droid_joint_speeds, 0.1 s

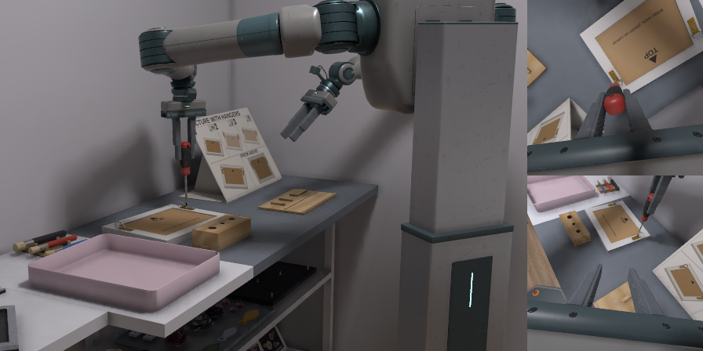R joints 85 22 -107 109 81 -29 -2, 517 135 244, -1 71 -71, 100 0 -1, 50. L joints 77 58 -90 90 -97 79 41, 618 438 187, 0 0 -100, -15 99 0, 32. Torso joints 876. Base. Camera -1403 1070 580, 89 -40 -21, -40 -91 0

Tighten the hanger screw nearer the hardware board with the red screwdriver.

[0.00, 0.00, 0.00, 0.00, 0.00, 0.00, 0.00, 0.61, 0.05, -0.01, -0.07, -0.01, 0.04, -0.03, -2.12, 1.00, -0.002, 0.000, 0.000, 0.00]
